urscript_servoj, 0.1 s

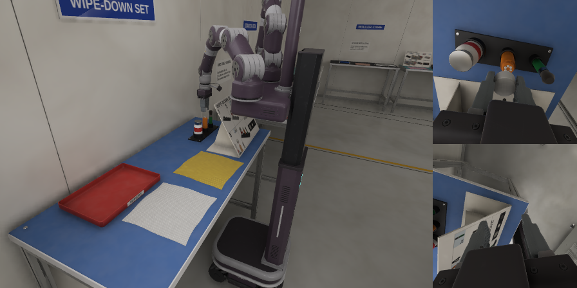R joints 64 -3 39 121 0 22 -3, 171 -415 273, 0 0 -100, -87 -50 0, 53. L joints -44 54 20 66 0 39 44, 417 -153 160, 1 0 -100, 0 -100 0, 33. Torso joints 894. Base. Camera -215 1098 608, 36 -82 -44, -91 -41 2
servoj([1.1128, -0.0473, 0.6749, 2.1202, -0.0075, 0.3901, -0.0588]) # right
rq_move(111) # right
servoj([-0.7649, 0.9458, 0.3474, 1.1555, -0.0064, 0.6823, 0.7703]) # left
rq_move(166) # left
set_torso([0.894])
set_base([0.000, 0.000, 0.0000])

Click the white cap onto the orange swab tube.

servoj([1.1135, -0.0449, 0.6746, 2.1176, -0.0070, 0.3910, -0.0601]) # right
servoj([-0.7665, 0.9596, 0.3455, 1.1445, -0.0067, 0.6820, 0.7720]) # left
rq_move(194) # left
